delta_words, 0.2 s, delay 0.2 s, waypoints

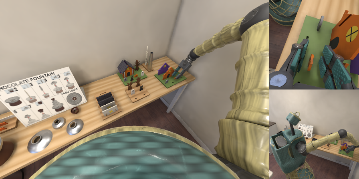R 390 630 673, -49 83 -27, -48 0 88, 36. Base. Head -1 51. Camera 695, 0 78 62, 100 0 0

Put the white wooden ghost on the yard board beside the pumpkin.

R left 35 up 33 near 32 cw 13 B500500499 E502500
